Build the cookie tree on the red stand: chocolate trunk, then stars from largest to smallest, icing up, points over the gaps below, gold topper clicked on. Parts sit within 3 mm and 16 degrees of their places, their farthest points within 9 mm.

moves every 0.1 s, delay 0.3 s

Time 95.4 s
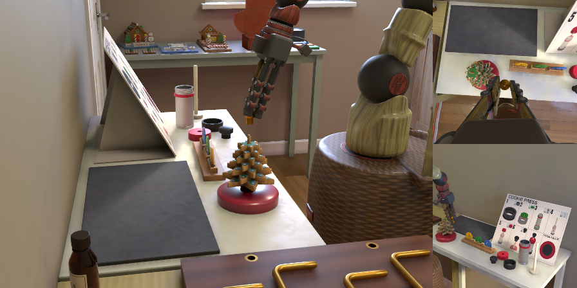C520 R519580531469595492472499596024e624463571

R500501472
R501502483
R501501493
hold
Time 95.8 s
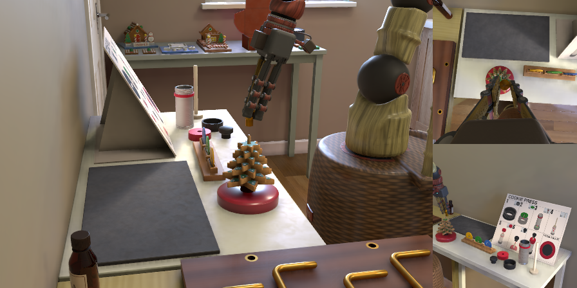C520 R518577513469595492472499596024e615462569

hold
R501502501
R500505501
R501507502
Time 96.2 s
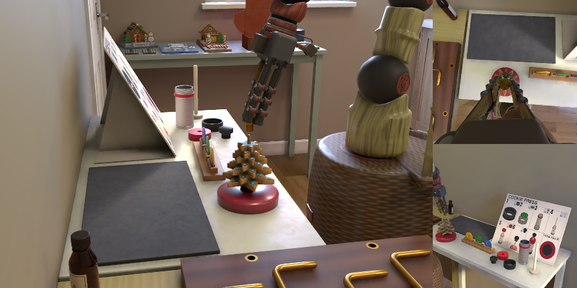C520 R518578510469595491472500596024e614462569

R501506502
R501507501
R501509501
R501509501
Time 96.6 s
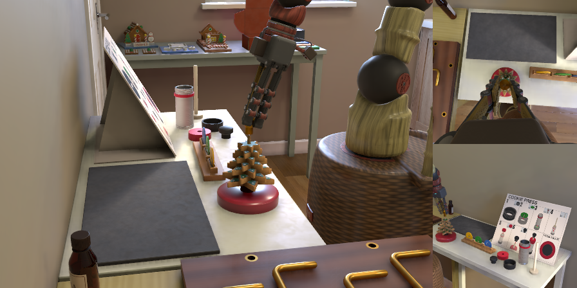C520 R518581510469595491472500596024e612462568

R501507501
R501506502
R502508502
hold
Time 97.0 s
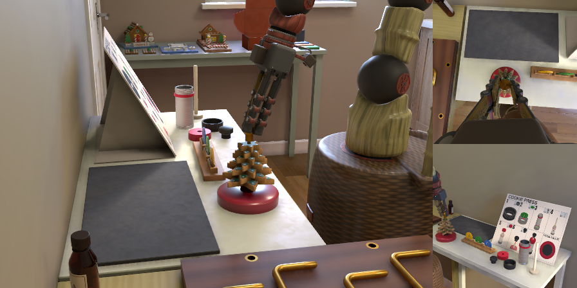C520 R517584510469595491472500596024e611462566

hold
R501502502
R501498502
R501497502
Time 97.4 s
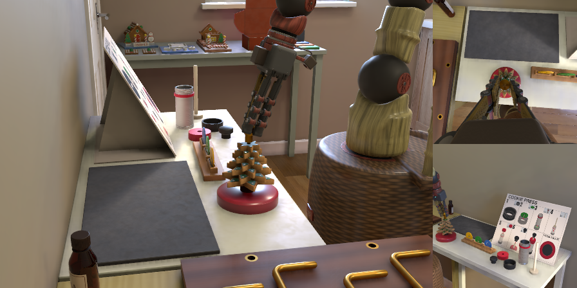C520 R518584510468594491472500596024e610462566

hold
hold
R502498501500500500522
hold
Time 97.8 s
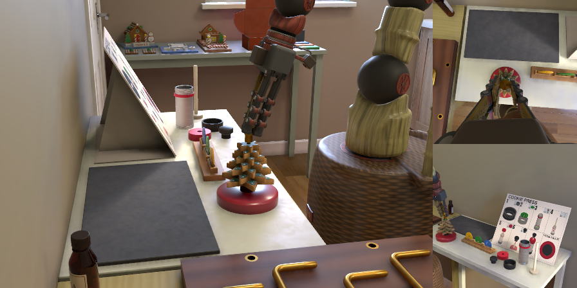C520 R517584510469595491472500596024e611462566

hold
R501499501
hold
hold
hold
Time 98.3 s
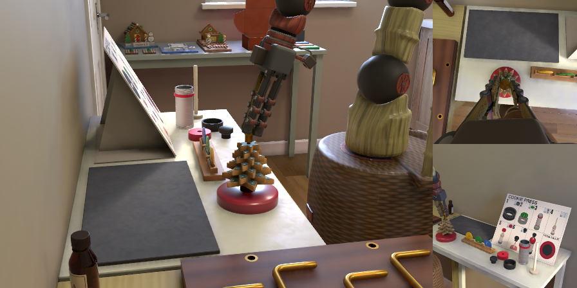C520 R518584510469595491472500596032e611462566

hold
R501489502500500500504
R502479502
R503466501
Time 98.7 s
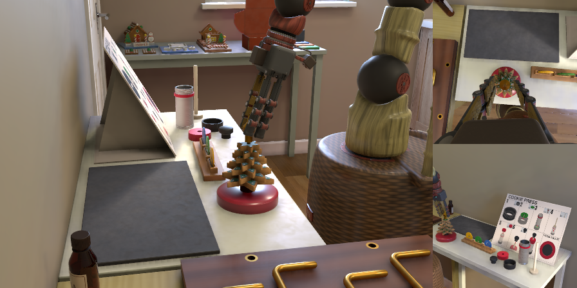C520 R517585510469595491472500596046e611462566

R505459502
R507457503
R509464504
R508475503
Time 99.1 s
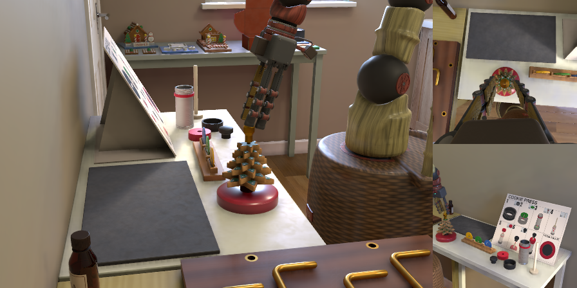C520 R518575510469595491471500596049e617462571

R505485502
R503493502
hold
hold
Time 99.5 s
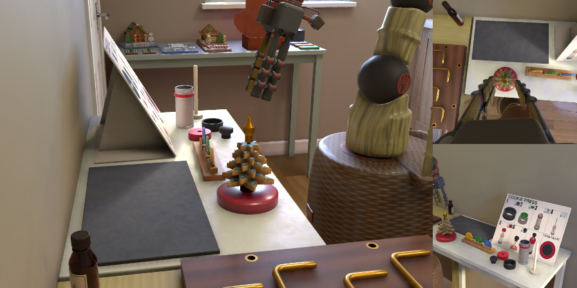C520 R521562511469595491471500596050e622463575

hold
hold
hold
R501499501
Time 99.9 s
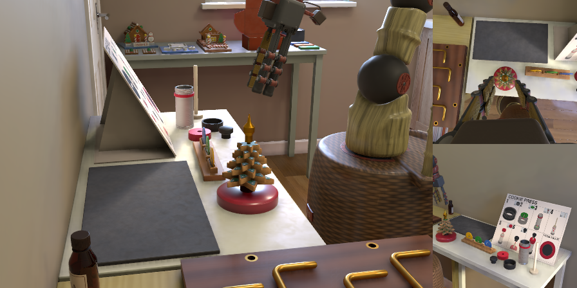C520 R521561511469595491471500596050e623463575

hold
hold
hold
hold
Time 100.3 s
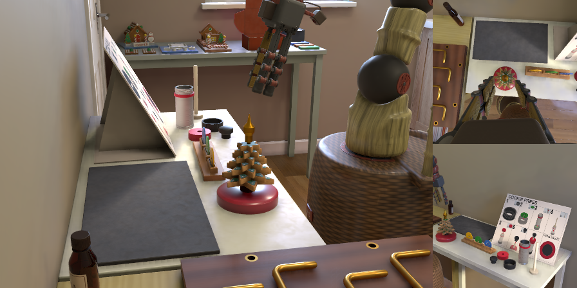C520 R521561511469595491472500596050e623463575

hold
hold
hold
hold
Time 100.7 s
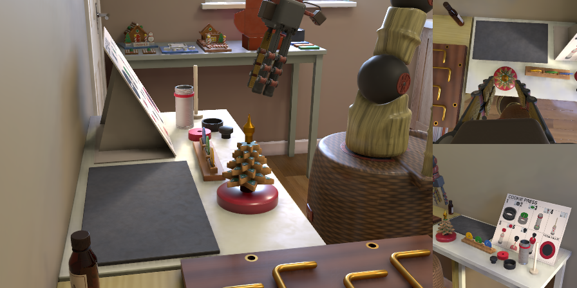C520 R521562511469595491472500596050e623463575

done
